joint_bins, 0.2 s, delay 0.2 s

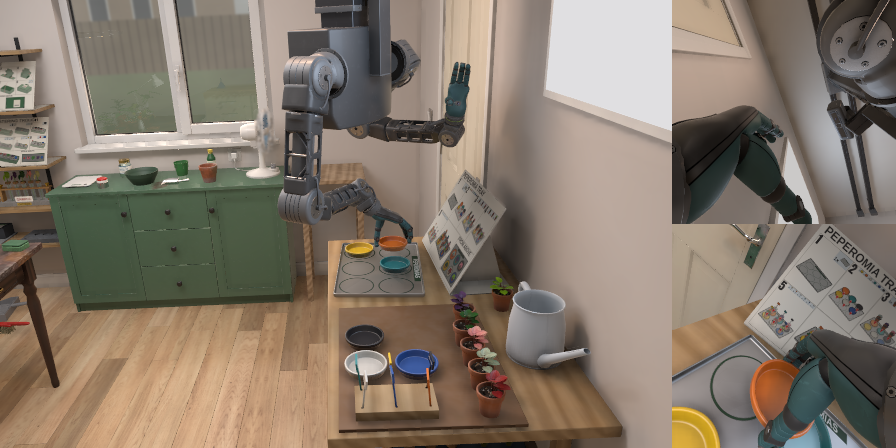R joints 0 16 -97 100 -39 -62 65, 72 125 973, 6 5 -100, 72 69 8, 94, tips 15 -8 124, 21 101 125, 4 101 125, -12 98 121. L joints -48 16 16 138 -2 71 77, 234 227 1482, 34 -84 42, -1 -45 -89, 96, tips 15 12 123, 21 -106 124, 4 -106 125, -13 -107 122. Torso joints 676. Base. Camera 893 -1374 1688, -54 77 -36, 83 56 -4

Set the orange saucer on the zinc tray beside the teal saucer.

126 122 128 122 127 128 128 208 128 128 128 128 128 128 128 128 128 128 128 128 128 128 128 128 128 128 128 255 128 128 128 128 128 128 128 128 128 128 128 128 128 128 128 128
